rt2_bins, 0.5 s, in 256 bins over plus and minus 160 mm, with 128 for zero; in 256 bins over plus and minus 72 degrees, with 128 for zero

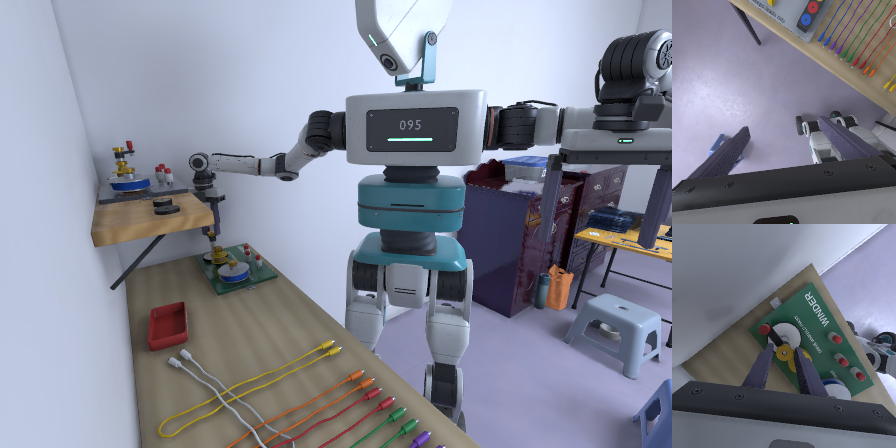R -27 -723 118, 0 0 -100, -10 100 0, 38. L 349 311 318, 0 0 -100, 0 -100 0, 128. Base. Camera 935 51 515, -91 -27 -32, -28 96 -3

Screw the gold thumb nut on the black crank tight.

0 128 128 128 128 128 117 216 128 128 128 128 128 128 0 128 128 128
